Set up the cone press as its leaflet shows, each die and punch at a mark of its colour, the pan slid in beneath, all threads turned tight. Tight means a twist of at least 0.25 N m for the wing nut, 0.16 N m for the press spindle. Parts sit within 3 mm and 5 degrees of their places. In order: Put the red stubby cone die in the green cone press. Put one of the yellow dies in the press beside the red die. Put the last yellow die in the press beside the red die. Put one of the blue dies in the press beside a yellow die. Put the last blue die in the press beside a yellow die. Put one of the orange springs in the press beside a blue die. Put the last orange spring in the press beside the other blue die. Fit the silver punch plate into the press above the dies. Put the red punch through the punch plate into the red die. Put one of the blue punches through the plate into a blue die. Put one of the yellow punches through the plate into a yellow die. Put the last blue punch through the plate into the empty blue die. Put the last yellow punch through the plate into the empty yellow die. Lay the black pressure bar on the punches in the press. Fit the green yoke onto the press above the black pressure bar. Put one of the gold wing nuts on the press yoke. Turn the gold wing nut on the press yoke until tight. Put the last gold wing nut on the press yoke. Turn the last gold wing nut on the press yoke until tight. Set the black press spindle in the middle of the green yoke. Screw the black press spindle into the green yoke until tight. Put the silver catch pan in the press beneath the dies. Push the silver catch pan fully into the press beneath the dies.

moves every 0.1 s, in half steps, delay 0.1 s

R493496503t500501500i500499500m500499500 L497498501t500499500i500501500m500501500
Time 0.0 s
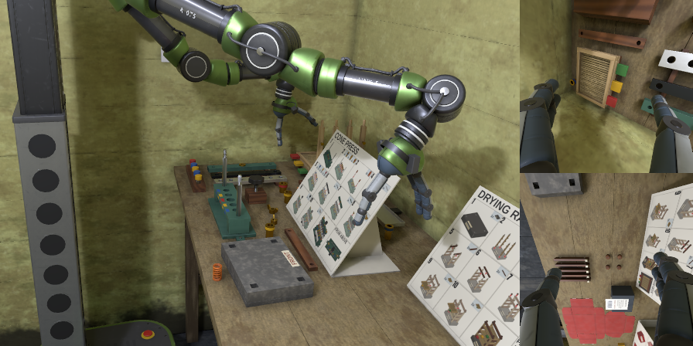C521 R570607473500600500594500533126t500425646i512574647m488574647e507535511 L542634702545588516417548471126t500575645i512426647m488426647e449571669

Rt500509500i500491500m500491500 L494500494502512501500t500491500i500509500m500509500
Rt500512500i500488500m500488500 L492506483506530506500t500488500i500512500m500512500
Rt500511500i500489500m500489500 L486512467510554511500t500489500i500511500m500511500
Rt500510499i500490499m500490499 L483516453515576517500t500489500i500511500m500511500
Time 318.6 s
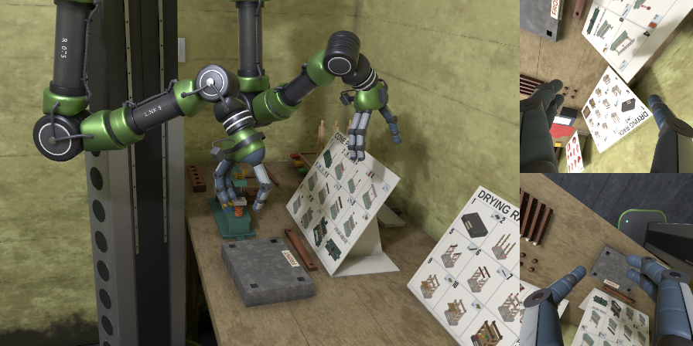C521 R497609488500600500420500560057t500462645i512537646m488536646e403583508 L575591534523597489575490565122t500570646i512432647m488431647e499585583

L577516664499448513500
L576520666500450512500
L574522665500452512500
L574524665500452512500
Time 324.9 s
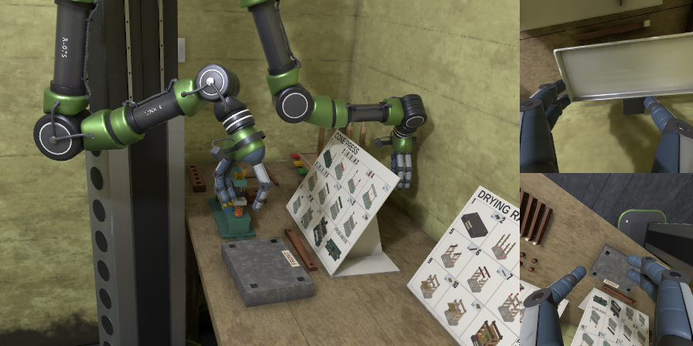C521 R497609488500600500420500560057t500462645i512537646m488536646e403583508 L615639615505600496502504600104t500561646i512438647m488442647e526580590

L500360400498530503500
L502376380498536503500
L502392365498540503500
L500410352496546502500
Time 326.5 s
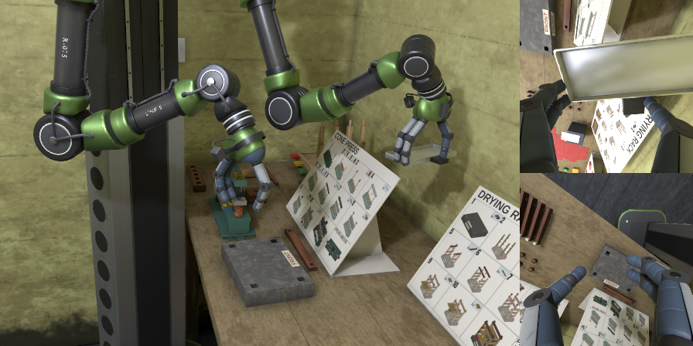C521 R497609488500600500420500560057t500462645i512537646m488536646e403583508 L598595526496600496594505535104t500561646i512438647m488442647e524579568

L382540392502584494500
L385576416502578494500
L395608437502568494500
L416634460500552496500
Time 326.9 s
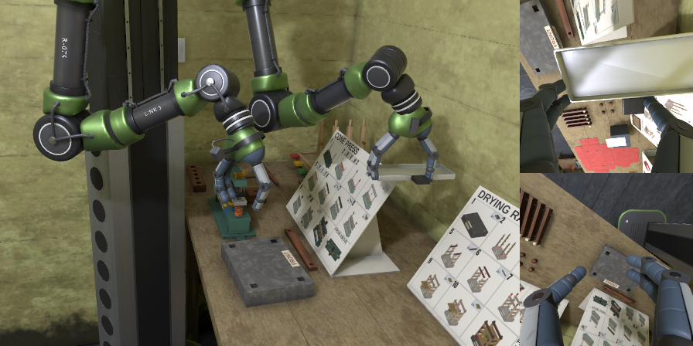C521 R497609488500600500420500560057t500462645i512537646m488536646e403583508 L581601509498600499600502491104t500561646i512438647m488442647e514582568

L438646474500538496500
L461634487499524497500
L476612494
L488572500
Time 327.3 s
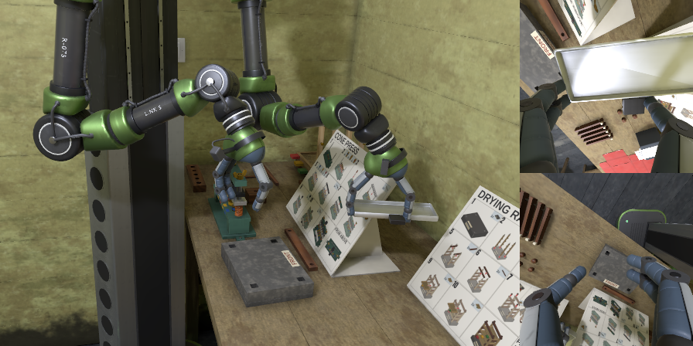C521 R497609488500600500420500560057t500462645i512537646m488536646e403583508 L572622504500600500596500470104t500561646i512438647m488442647e504584576

L493540503
hold
hold
hold
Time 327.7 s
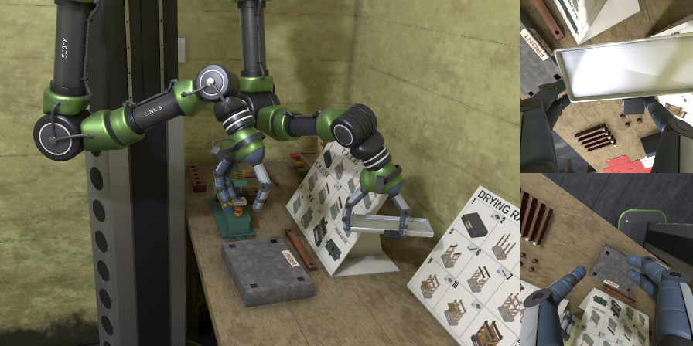C521 R497609488500600500420500560057t500462645i512537646m488536646e403583508 L571629504500600500595500469104t500561646i512438647m488442647e503585578

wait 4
L499498502
hold
hold
B500498501
B500491503
B500481506
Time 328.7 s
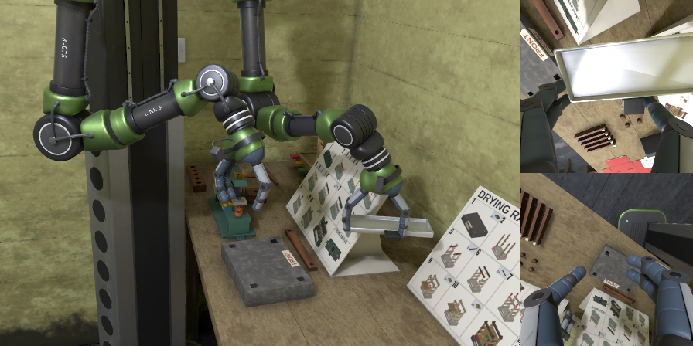C521 R497609488500600500420500560057t500462645i512537646m488536646e403583508 L571630505500600500595500470104t500561646i512438647m488442647e502585578

B500471510
B499462513
B499453516
B500446518
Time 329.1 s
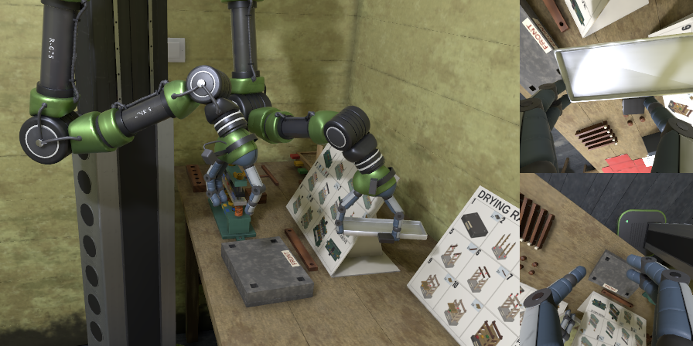C521 R492609482499600500418500558057t500462645i512537646m488536646e396583499 L565630500500600500596500472104t500561646i512438647m488442647e494585572

B500441520
B500438521
B500436522
B501435522
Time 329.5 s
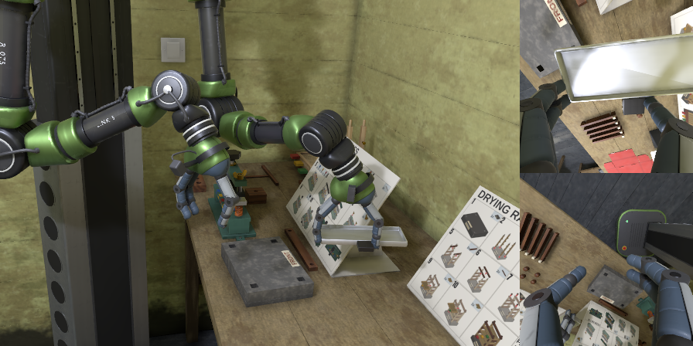C521 R479609466500600500415500553057t500462645i512537646m488536646e384583478 L551630489500600500597500478104t500561646i512438647m488442647e477585557

B500435522
B500438521
B500442520
Lm500522501 B500447518
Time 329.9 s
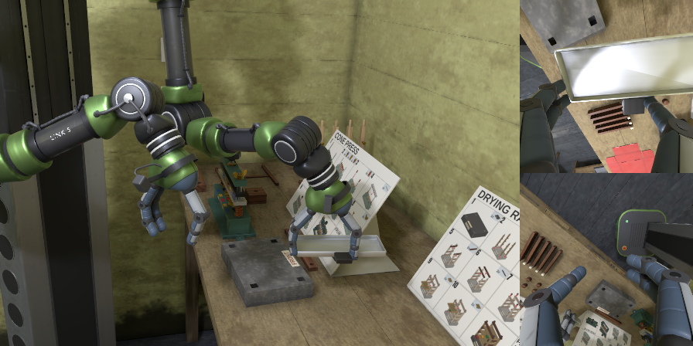C521 R467609448500600500412500547057t500462645i512537646m488536646e371583454 L537630475500600500599500484104t500561646i512438647m488442647e459585538

B500454516
B500463513
B500472510
B500481507
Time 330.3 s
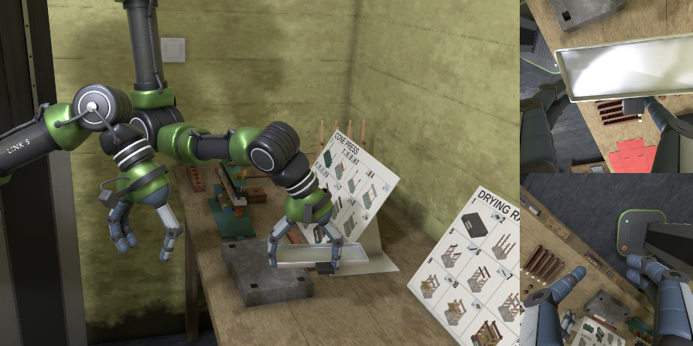C521 R458609434500600500410500543057t500462645i512537646m488536646e362583436 L527630465500600500599500489104t500561646i512438647m488442647e446585524

B500491503
hold
hold
hold
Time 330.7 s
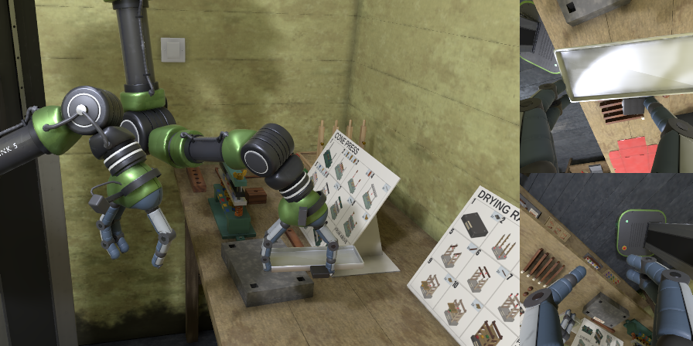C521 R456609431500600500409500542057t500462645i512537646m488536646e361583431 L525630462500600500599500490104t500561646i512438647m488442647e443585521

hold
hold
hold
R497498501 L497496501
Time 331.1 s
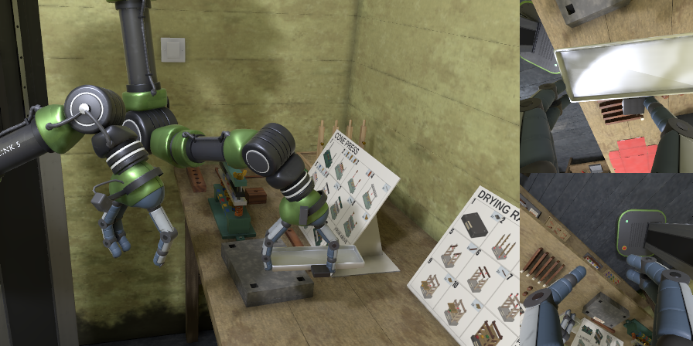C521 R457609431500600500409500542057t500462645i512537646m488536646e360583431 L526630463500600500599500490104t500561646i512438647m488442647e443585521

Re507514500 Le501512498
Re512524500 Le504522498
R499500502e513532501 L499498502e505528496
Re511526502 Le505524496
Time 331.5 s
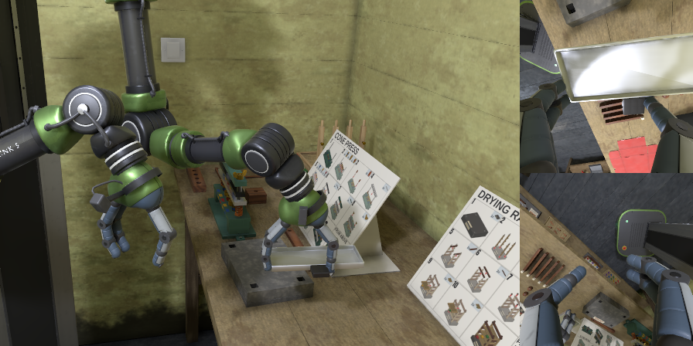C521 R457609431500600500409500542057t500462645i512537646m488536646e361585431 L526630463500600500599500490104t500561646i512438647m488442647e443586521

hold
hold
hold
hold
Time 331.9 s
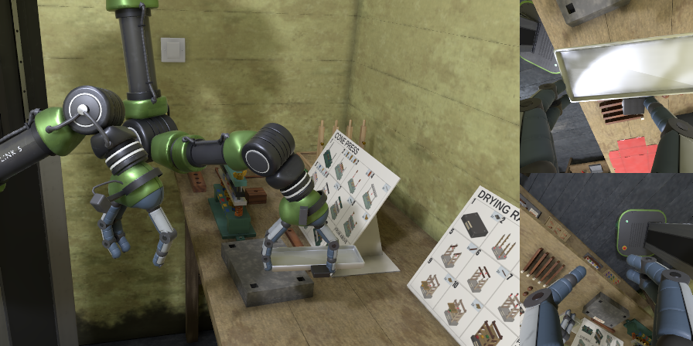C521 R457609431500600500409500542057t500462645i512537646m488536646e362588431 L526630463500600500599500490104t500561646i512438647m488442647e444589520

L500528500498480499500
L504562498497460501500
L507604493494434501500
L511632490493416500500
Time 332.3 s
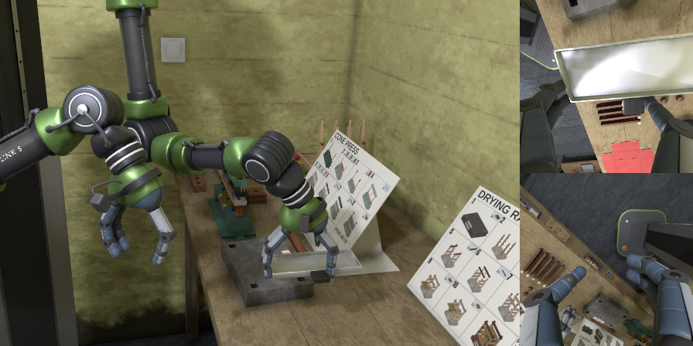C521 R457609431500600500409500542057t500462645i512537646m488536646e362588431 L526635462499600499600501502104t500561646i512438647m488442647e444589520

L511650490493414500500
L510654492494422498500
L506638494497446498500
L503610499
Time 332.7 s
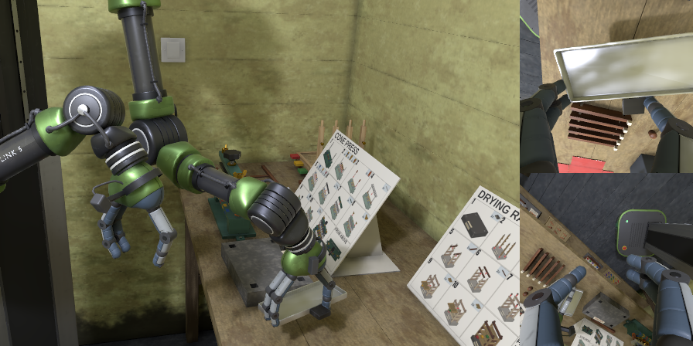C521 R457609431500600500409500542057t500462645i512537646m488536646e362588431 L528658461500600495590503544104t500561646i512438647m488442647e449588515

L500568500
L499534502
L497512501500498500500
hold
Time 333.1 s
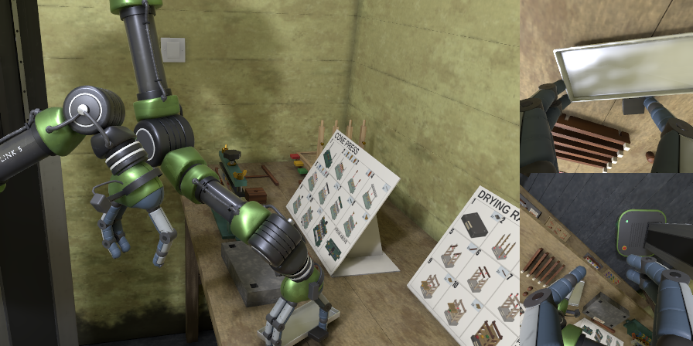C521 R457609431500600500409500542057t500462645i512537646m488536646e362588431 L528670460501600494586502552104t500561646i512438647m488442647e453586511

hold
Lt500468501m500521500
hold
L499502502
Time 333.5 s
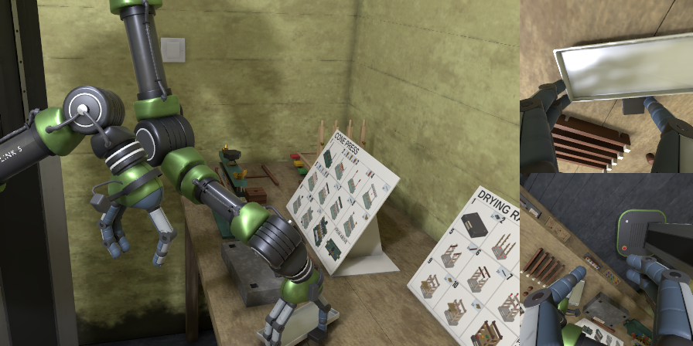C521 R457609431500600500409500542057t500462645i512537646m488536646e362588431 L528670460501600494585502552104t500561646i512438647m488442647e453586511

L499506502
L499510502
L499510502
L499510502
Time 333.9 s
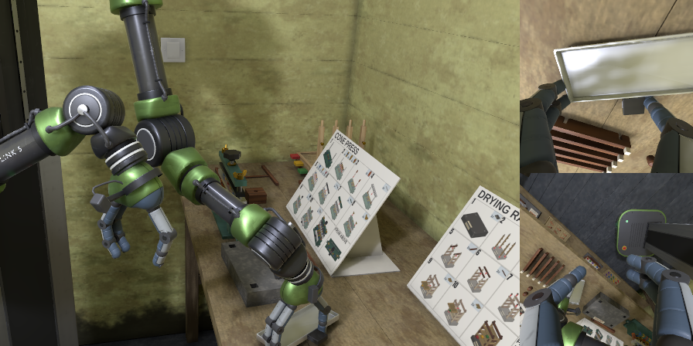C521 R457609431500600500409500542057t500462645i512537646m488536646e362588431 L528671460501600494585503552104t500561646i512438647m488442647e454586510

L499510502
L499510502
L498508499
L498506499
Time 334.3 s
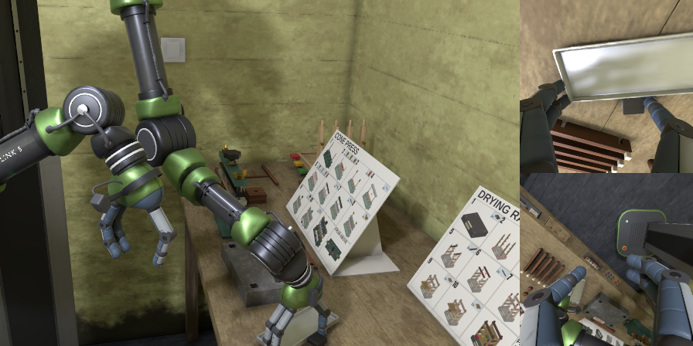C521 R457609431500600500409500542057t500462645i512537646m488536646e362588431 L528674461501600495585502552104t500561646i512438647m488442647e454586510

hold
L499498502
hold
hold
hold
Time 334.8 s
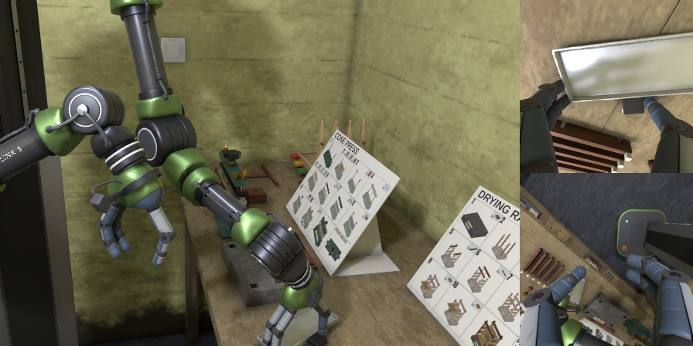C521 R457609431500600500409500542057t500462645i512537646m488536646e362588431 L528674460501600495585502552104t500561646i512438647m488442647e455586509

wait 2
Lt500482502i500516502m500512501
L499494502t500498500i500502500m500501500
L498472503t500501500i500499500m500499500
L499446502497498501500t500503500i500498500m500498500
L500410500493492500500t500503501i500497501m500497501
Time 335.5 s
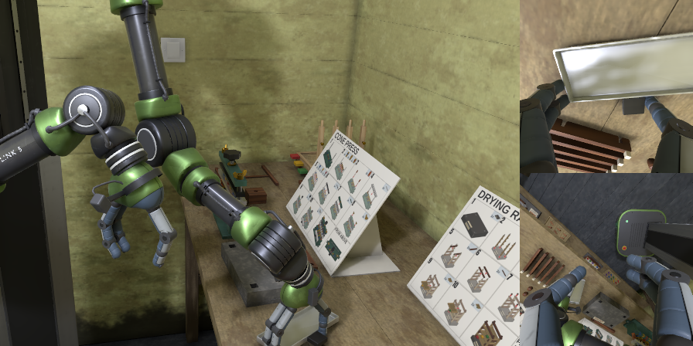C521 R457609431500600500409500542057t500462645i512537646m488536646e362588431 L528672461501600495585502552108t500563645i512436646m488440647e454586510

L503390495487482501500t500507500i500493500m500491500
L510406485475460503500t500507500i500495500m500491500
L520438473461438505500m500493500
L526470467452422507500m500497500
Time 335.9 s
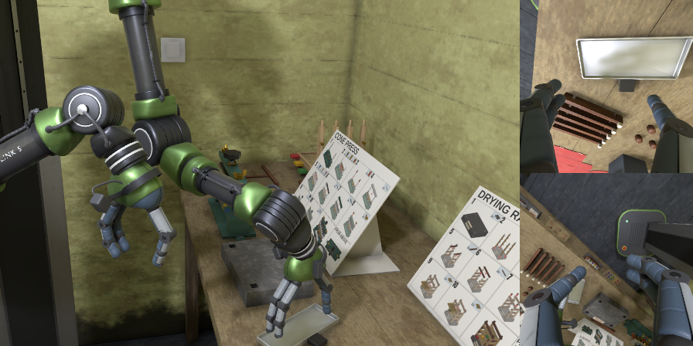C521 R456609431500600500409500542057t500462645i512537646m488536646e362588431 L529657459502599486578508562122t500570645i512430647m488431647e451587513

L532486466447414508500t500501500
L535492468449412510500
L538494475450410511500
L539492480453408510500
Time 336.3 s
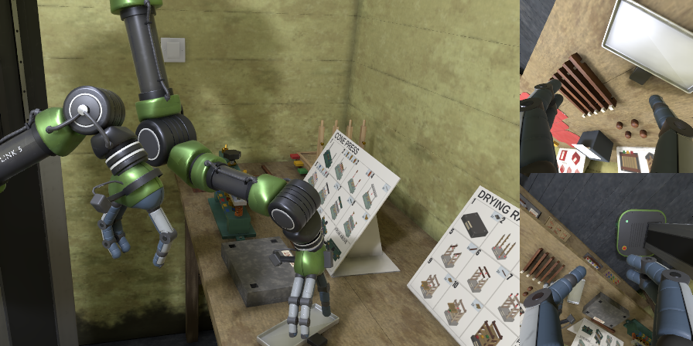C521 R457609431500600500409500542057t500462645i512537646m488536646e362588431 L535655453509592462543531585125t500572645i512429646m488430647e454586513

L541492488455406511500
L541492496458404513500
L543492504461404515500
L543494511465402518500
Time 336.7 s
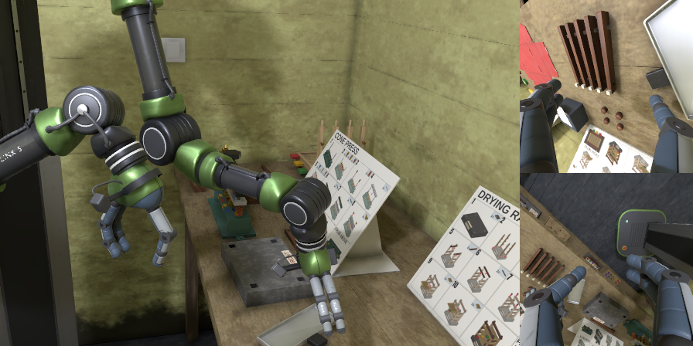C521 R457609431500600500409500542057t500462645i512537646m488536646e362588431 L542654451527582449496553584125t500572645i512429646m488430647e457586513

L541494517467402521500
L537496524470402524500
L532496528472402525500
L526498534477402528500
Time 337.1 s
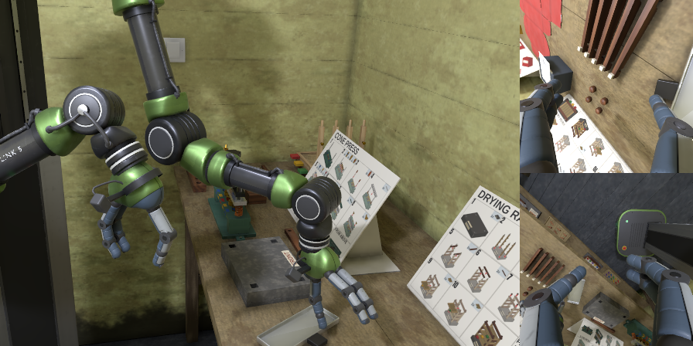C521 R457609431500600500409500542057t500462645i512537646m488536646e362588431 L549653453544577454450563559125t500572645i512429646m488430647e459585513

L520502539478402531500
L515504543480404535500
L509504544483404537500
L501502543486404541500
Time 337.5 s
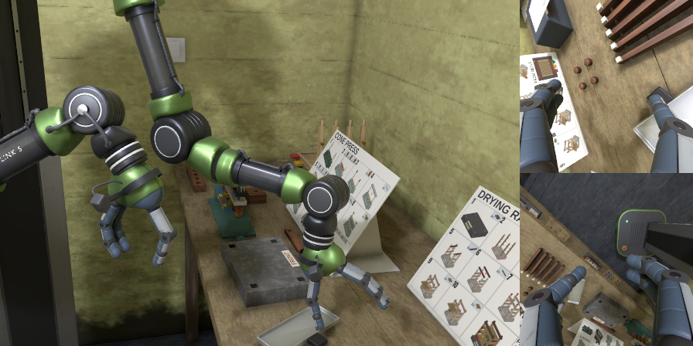C521 R457609431500600500409500542057t500462645i512537646m488536646e362588431 L552653459551581471420557517125t500572645i512429646m488430647e462584513

L493502543489406543500
L484502542489408546500
L478500541492408549500
L472496536492410552500
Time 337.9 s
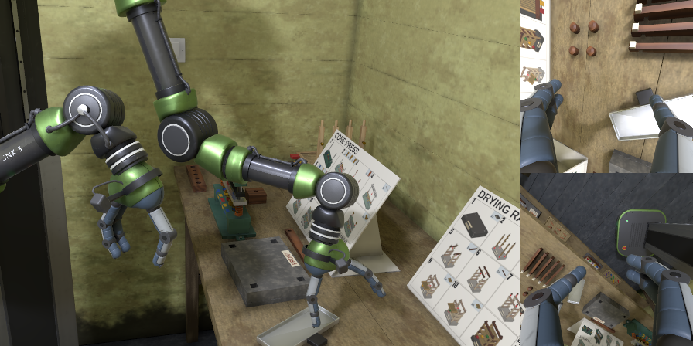C521 R457609431500600500409500542057t500462645i512537646m488536646e362588431 L551654466541590489412537469125t500572645i512429646m488430647e466583513

L467496533493410555500
L460506532495414556500
L459522530496420554500
L469542523497442541500
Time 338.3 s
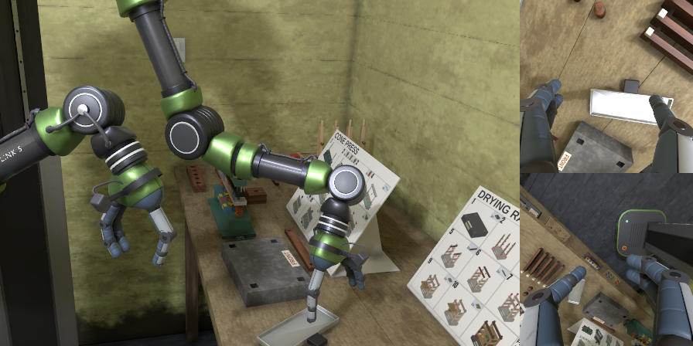C521 R457609431500600500409500542057t500462645i512537646m488536646e362588431 L546655472516599500430511430125t500572645i512429646m488430647e469582514

L480556513498464525500
L490548505
hold
hold
